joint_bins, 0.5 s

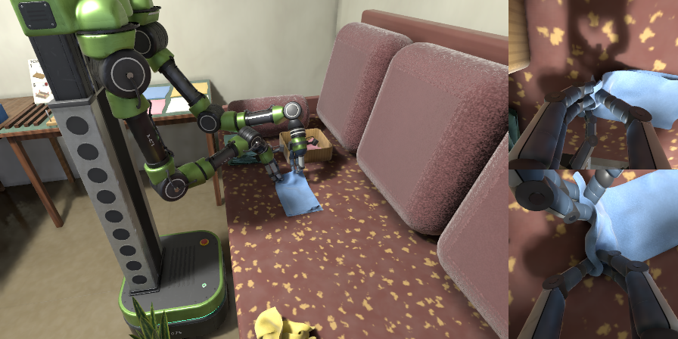R joints -31 2 101 7 -61 125, 533 -4 721, 42 -24 -88, -29 -95 12, 2, tips 0 -5 146, 12 12 148, -12 16 147. L joints -18 28 75 35 -86 119, 604 -18 757, -4 2 -100, 13 -99 -2, 0, tips 0 11 144, 12 -2 146, -12 -4 147. Torso joints 519. Base. Camera 322 -1043 1454, 9 83 -55, 99 -14 -5

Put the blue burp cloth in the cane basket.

126 130 144 119 100 123 0 128 133 124 128 124 125 128 123 125 126 129 135 126 122 126 0 128 128 128 128 128 128 128 128 128 128 128 128 128
